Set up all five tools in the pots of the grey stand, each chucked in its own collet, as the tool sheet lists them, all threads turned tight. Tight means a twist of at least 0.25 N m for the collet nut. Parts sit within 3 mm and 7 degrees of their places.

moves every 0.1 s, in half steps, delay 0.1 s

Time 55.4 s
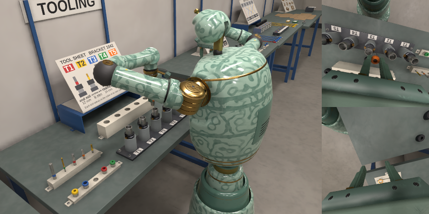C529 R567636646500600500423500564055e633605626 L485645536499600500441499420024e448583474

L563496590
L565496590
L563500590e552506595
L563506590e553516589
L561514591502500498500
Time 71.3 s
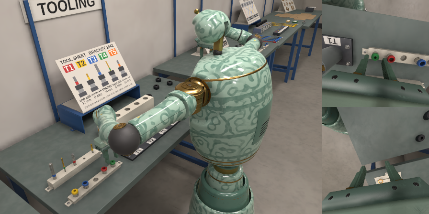C529 R567636646500600500423500564055e633605626 L439684467500600500435500424038e469610403

L502514500
hold
hold
L500498500500500500462
hold
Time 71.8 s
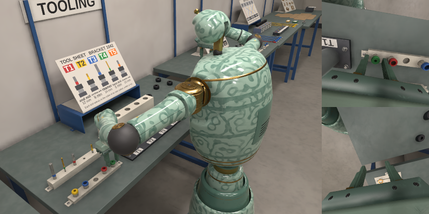C529 R567636646500600500423500564055e633605626 L439687467500600500435500424038e468610404

hold
hold
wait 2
L500476498
L500450500
L504426504
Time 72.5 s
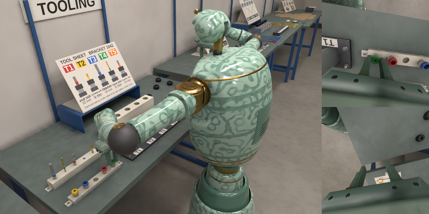C529 R567636646500600500423500564055e633605626 L439685467500600500434500424024e469610403

L509412512
L515410523
L526416539
L537426554
L544438566e455474547
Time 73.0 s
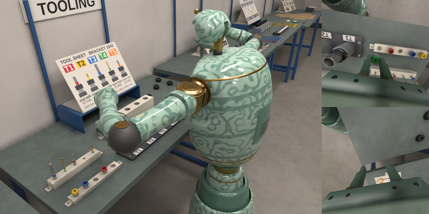C529 R567636646500600500423500564055e633605626 L443662472499600500434500424024e468608404

L550454573e449466557
L555464579500500498500e448464567
L555474581e448462577
L557480585e455460585
L557484585e459460593
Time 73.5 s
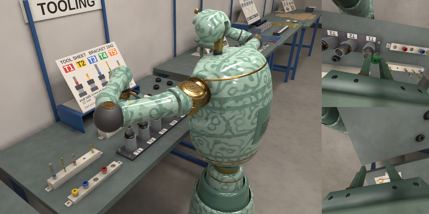C529 R567636646500600500423500564055e633605626 L458649496499600499435499424024e452596426

L557488585502500498500
L559492585
L559494585
L559496587
L557498587
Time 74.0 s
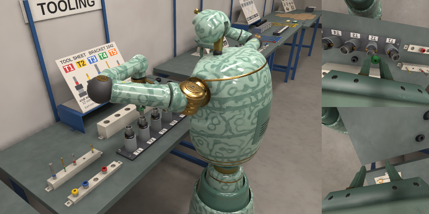C529 R567636646500600500423500564055e632605626 L473647519499600499435499424024e446587456

L557500585
L557502587
L557504587
L559506587502500498500e526502603
L557508585e532510596
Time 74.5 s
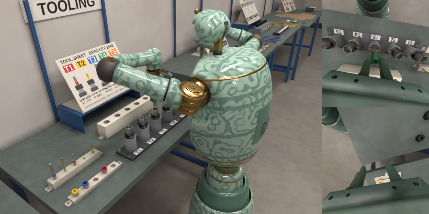C529 R567636646500600500423500564055e633605626 L487648541499600499435499424024e449583480

L553512579
L542516560
L528518540
L515512519
hold
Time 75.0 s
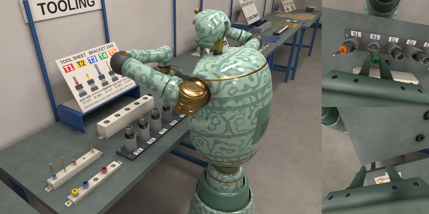C529 R567636646500600500423500564055e633605626 L500652560500600499435499424024e457586502

hold
L500498500
L500500500
L500512500
L502526500
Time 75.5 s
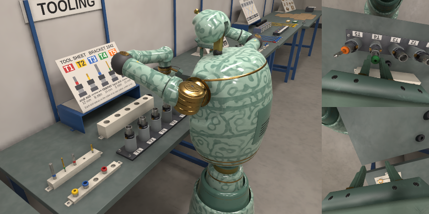C529 R567636646500600500423500564055e633605626 L500653560500600500435500424024e457587502

L502532500
L500534500
L500526498
L502516498
L500506500
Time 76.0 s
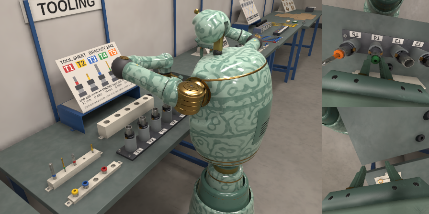C529 R567636646500600500423500564055e633605626 L500661560500600500435500424024e457591503

L500504500500500498500
hold
hold
L500506500500500500514
hold
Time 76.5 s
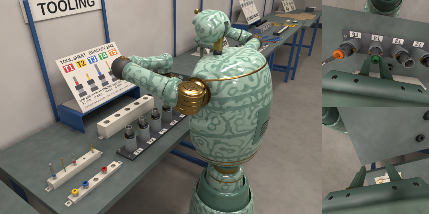C529 R567636646500600500423500564055e633605626 L500661560500600500435500424028e457592503

hold
hold
L500494496
L491480490
L479466479500500500486
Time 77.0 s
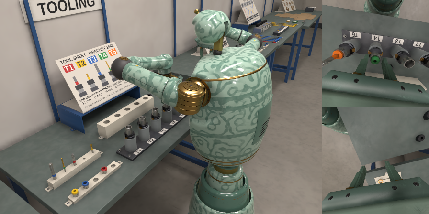C529 R567636646500600500423500564055e633605626 L499661560500600500435500424038e456592503

L455472457e473490446
L434484438e459504418
L424494428500500500500
L421498425
L424500426
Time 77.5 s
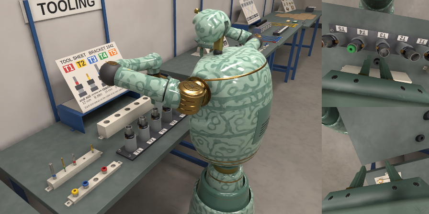C529 R567636646500600499423500564055e633604626 L482656543501600500435501424024e447591479

L424500426
L422500427498500502500
L422502427
L422502427
L422502427
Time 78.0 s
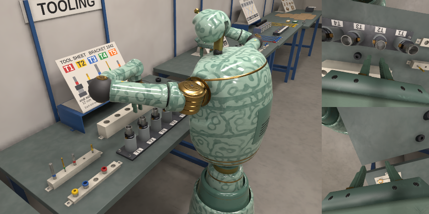C529 R567636646500600499423500564055e633604626 L460656522501600500435501424024e444595452

L422504427500502502500
L422504427
L422504427498500502500
L422504427
L420504427
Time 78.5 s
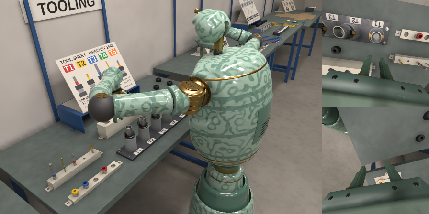C529 R567636646500600499423500564055e633604626 L439657502501600501434501425024e450600430

L420504427
L422504427
L422506427498500502500
L422506427
L419506425
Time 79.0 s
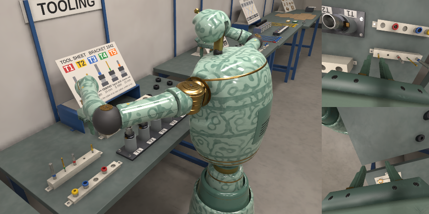C529 R567636646500600499423500564055e633604626 L418658482501600500434501425024e455604419

L419508425
L422510427
L424510428
L426514432
L441518445498502504500
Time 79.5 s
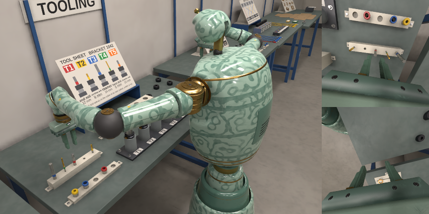C529 R567636646500600500423500564055e633604626 L399661463502600501434502425024e456606418

L462518464
L481510481
hold
hold
hold
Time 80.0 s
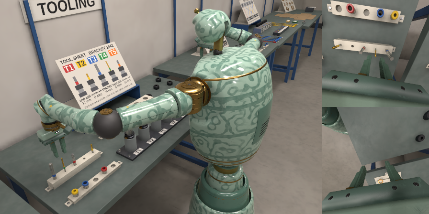C529 R567636646500600500423500564055e633604626 L392664456500600500433500426024e455607420

hold
hold
L500518500
L500536500
L500544498
L500546498
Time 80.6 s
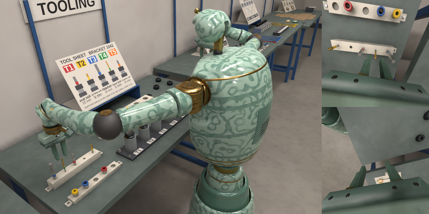C529 R567636646500600500423500563055e633604626 L391671456500600500433500426024e454609421

L502542500
L502534500
L500518500
L500504500
hold
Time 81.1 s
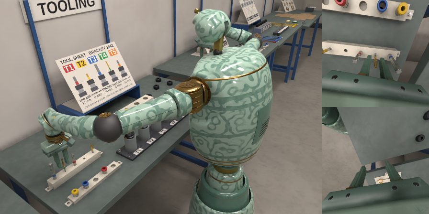C529 R567636646500600500423500564055e633604626 L391678456500600500433500426024e454611421

L502498498500500500476
hold
hold
L500500500
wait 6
L500478500
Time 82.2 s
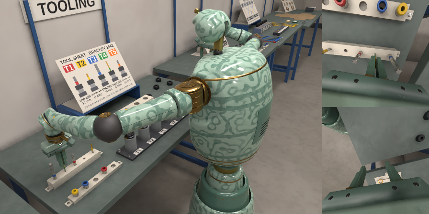C529 R567636646500600500423500564055e633604626 L391678456500600500433500426005e454611421

L500450500
L504428504
L511418509
L525416523e504472494
L540420540500498498500e502472496
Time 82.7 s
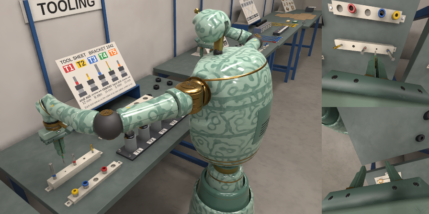C529 R567636646500600500423500564055e633604626 L394659459499600500433500426005e455606419

L557436553e504480496
L568450562e502486498
L572462566e500484500
L574472570
L576478572
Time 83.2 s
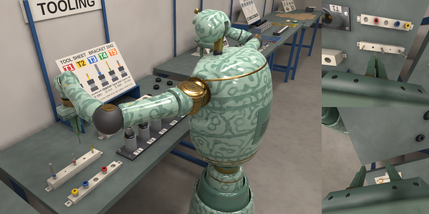C529 R567636646500600500423500564055e633605626 L410647474499600500434499425005e456602418

L576482572
L578484571
L580486571
L578488571
L576488572502502496500
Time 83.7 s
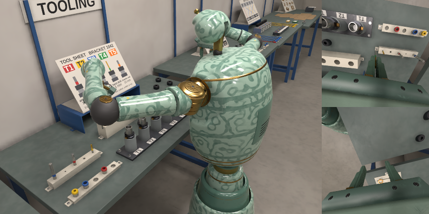C529 R567636646500600500423500564055e633605626 L430642494499600499434499425005e453598424

L578490571
L578492571
L578492571
L578492573
L578494571
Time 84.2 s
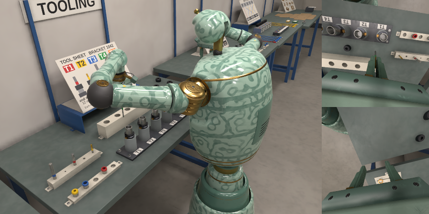C529 R567636646500600500423500564055e633605626 L451640514500600500433499426005e448591440

L578494571
L578494571
L578494571
L578496571
L578496573
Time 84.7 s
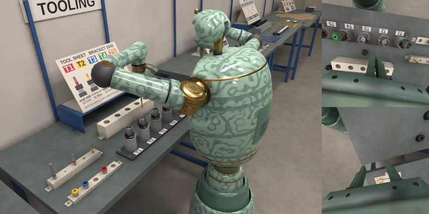C529 R567636646500600500423500564055e633605626 L472638534499600499433499426005e447582463

L576498574502500498500
L578498573
L576500572
L572504566
L557512553
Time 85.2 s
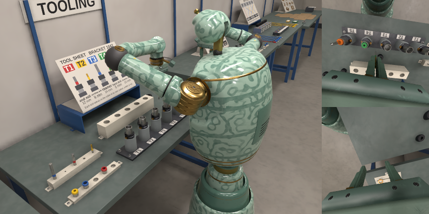C529 R567636646500600500423500564055e633605626 L492638554500600499433499425005e455577489

L538516534
L519512515
hold
hold
L502498500
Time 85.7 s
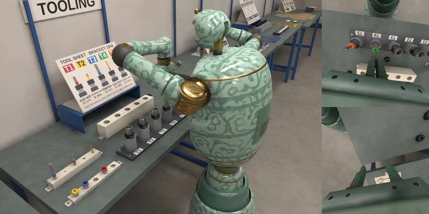C529 R567636646500600500423500563055e633605626 L499641560500600500433500425005e460577500

L502500500
L504508498
L506516498498500498500
L504518498
L502520498e494518504
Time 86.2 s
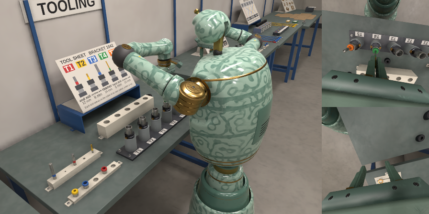C529 R567636646500600500423500564055e633605626 L500643560501600499433500425005e460578500

L502530498e492526506
L502538498
L502532500
L502520500
L502510498
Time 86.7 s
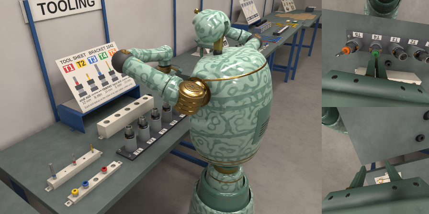C529 R567636646500600499423500563055e633605626 L500651560500600499433500425005e458584502

hold
hold
L500502500500500498519
hold
hold
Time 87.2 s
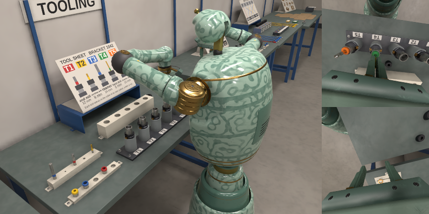C529 R567636646500600500423500564055e633605626 L500652560501600500433500425019e458585502

hold
L500494498
L500472498
L498448496
L485440479
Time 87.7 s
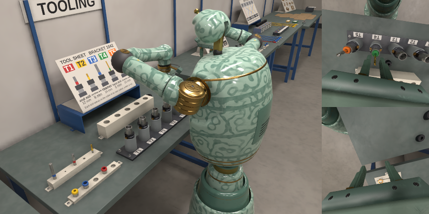C529 R567636646500600499423500564055e633605626 L500648560501600500433500425024e458584502

L471446458500498502514
L456472434
L445502417
L441518411498498500500e458522404
L443522411e464528402
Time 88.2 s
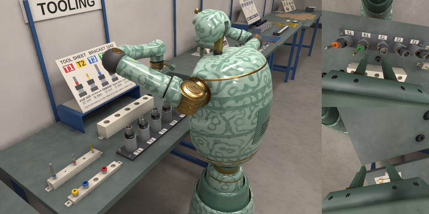C529 R567636646500600499423500564055e633605626 L487641542500600500434501425038e450579479

L443524411498498500500e472532397
L443526411498498500500
L443526413498498500500
L443526411
L443528411498498502500
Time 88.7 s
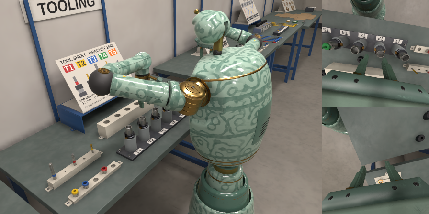C529 R567636646500600499423500564055e633605626 L471648518501600500435501424038e446589449

L441530413
L441530413498498500500
L443528413498496500500
L443528413
L443530413498498502500
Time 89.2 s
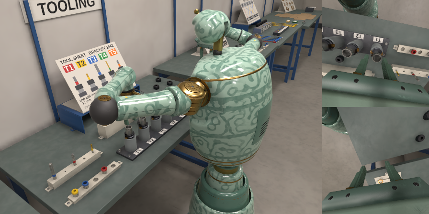C529 R567636646500600499423500564055e633605626 L457655496501600500437501422038e452598426

L441530413
L441530413498498502500
L441532413
L441532413498498502500
L441532413
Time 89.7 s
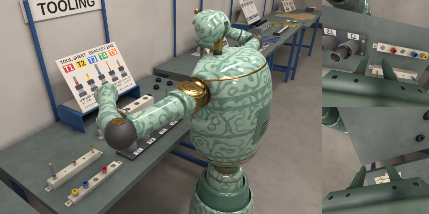C529 R567636646500600499423500564055e633605626 L439665470501600500438501421038e468608404

L443532413498498502500
L443532413
L443532413498498502500
L443536413
L447538419500498500500
